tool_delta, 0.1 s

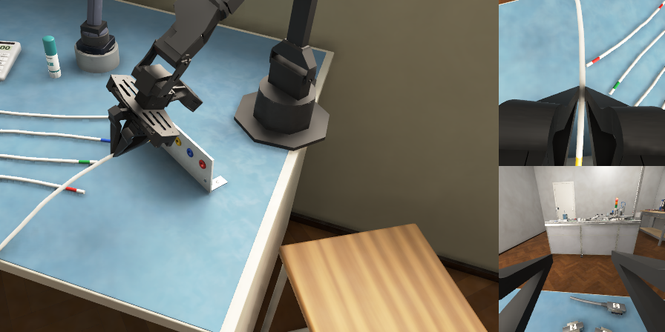R -838 391 808, -18 8 -98, -98 -3 18, 66. L -164 570 623, -43 89 -14, -65 -20 74, 6. Camera 1407, 7 68 73, 99 -10 0

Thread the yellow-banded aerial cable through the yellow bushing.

R500500500500500500500 L497499502500499500494
